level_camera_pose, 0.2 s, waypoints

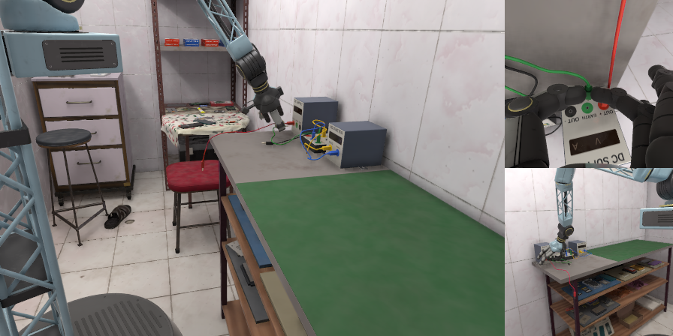R 116 350 1331, 43 85 31, -21 -24 95, 5, tips 0 -16 157, 30 93 177, 0 12 161, -30 93 177. Camera 1242, 1 37 93, 100 -2 0
R529587583543585531479476595005t500500500i500500500m500500500r500500500

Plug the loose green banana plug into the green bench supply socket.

R530587583543585531479476595000t500505497i500501500m500489494
